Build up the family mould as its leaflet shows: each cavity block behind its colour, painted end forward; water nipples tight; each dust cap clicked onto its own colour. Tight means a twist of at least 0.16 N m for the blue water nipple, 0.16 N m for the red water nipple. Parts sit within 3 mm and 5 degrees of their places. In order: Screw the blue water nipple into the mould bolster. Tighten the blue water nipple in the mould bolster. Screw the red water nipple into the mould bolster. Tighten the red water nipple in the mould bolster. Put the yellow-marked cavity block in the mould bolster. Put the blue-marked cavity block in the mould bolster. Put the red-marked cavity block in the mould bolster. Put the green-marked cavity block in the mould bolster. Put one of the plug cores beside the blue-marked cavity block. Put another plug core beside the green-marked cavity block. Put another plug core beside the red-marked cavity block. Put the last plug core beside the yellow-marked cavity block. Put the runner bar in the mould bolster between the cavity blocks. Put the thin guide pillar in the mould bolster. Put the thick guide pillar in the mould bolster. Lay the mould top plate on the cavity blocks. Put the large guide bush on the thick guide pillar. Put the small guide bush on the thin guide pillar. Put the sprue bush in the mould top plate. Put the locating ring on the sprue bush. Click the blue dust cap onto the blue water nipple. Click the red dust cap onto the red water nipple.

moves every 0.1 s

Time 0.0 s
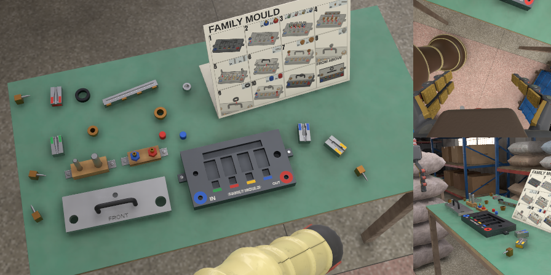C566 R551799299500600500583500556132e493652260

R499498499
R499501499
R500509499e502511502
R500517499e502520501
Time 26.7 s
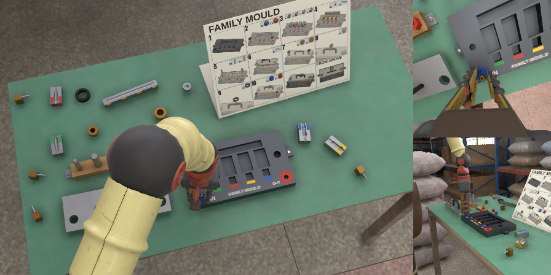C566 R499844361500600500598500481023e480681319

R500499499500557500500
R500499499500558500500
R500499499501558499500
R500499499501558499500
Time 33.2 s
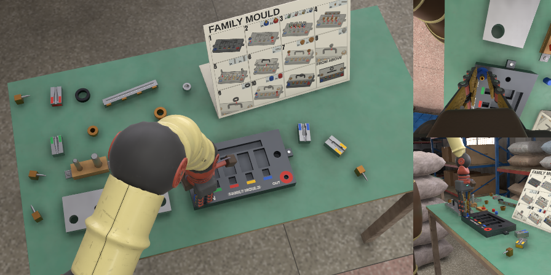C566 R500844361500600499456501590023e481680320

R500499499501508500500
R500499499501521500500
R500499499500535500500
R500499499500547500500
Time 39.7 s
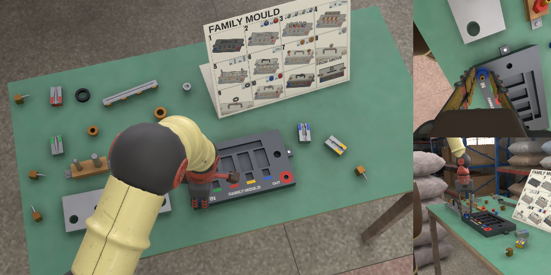C566 R500845361500600499496501600034e481681320

R499498499500459500500
R500498499500474500480
R500498499500489500500
hold
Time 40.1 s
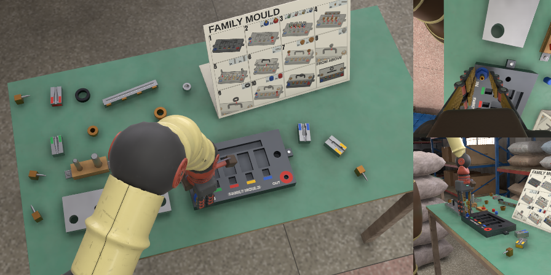C566 R500844361500600499457501590034e481681320

hold
hold
hold
hold
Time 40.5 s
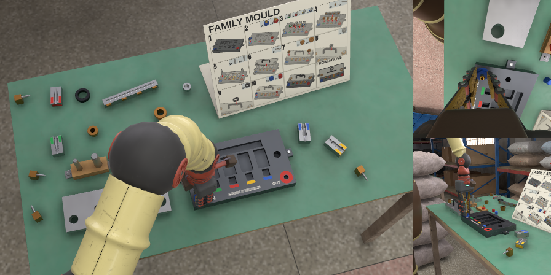C566 R500845361500600499456501590024e481681320

hold
hold
hold
R500498499501507500500
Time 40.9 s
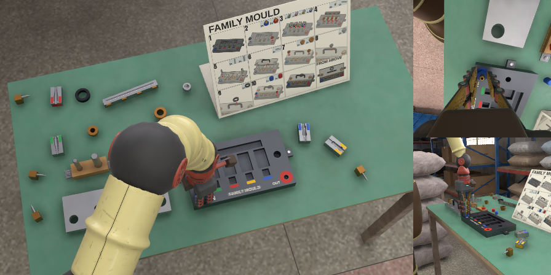C566 R500845361500600499456501590023e481681320

R500499499501520500500
R500499499500534500500
R500499499501547500500
R500499499501555499500
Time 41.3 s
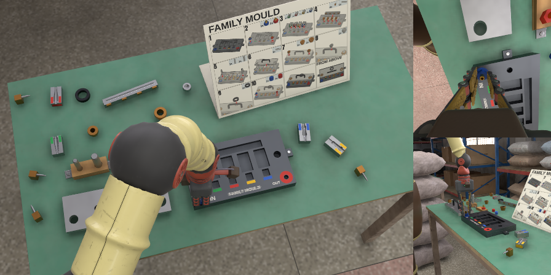C566 R500845361500600499503501600023e481681320

R500499499500557500500
R500499499501557500500
R500499499500557499500
R500499499500557500500
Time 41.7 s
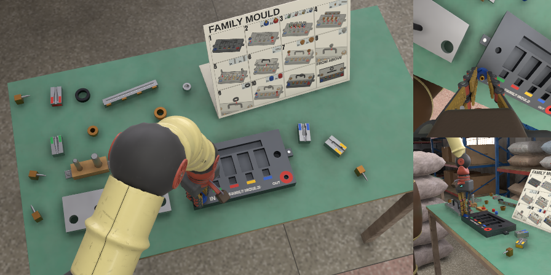C566 R500845361500600500570500571023e481681320

R500499499501557500500
R500499499501557499500
R500499499500557499500
R500499499501557499500
